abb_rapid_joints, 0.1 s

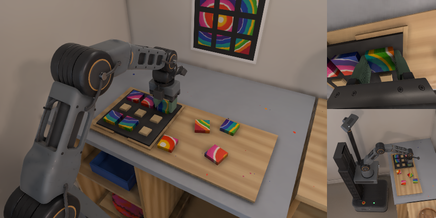R joints -9 34 85 0 61 1, 570 80 42, 0 0 -100, 15 -99 0, 50. Torso joints 361. Base. Camera 24 -393 636, 57 51 -65, 63 -77 -5
MoveAbsJ [-8.9,34.2,85.2,0.0,60.6,0.5], vmax, fine, tool0;
g_MoveTo 49.7;
Set_torso [361.0];
Set_base [0.0,0.0,0.0];

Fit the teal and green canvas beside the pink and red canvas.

MoveAbsJ [-8.9,34.4,85.4,0.0,60.2,0.5], vmax, fine, tool0;
g_MoveTo 41.8;
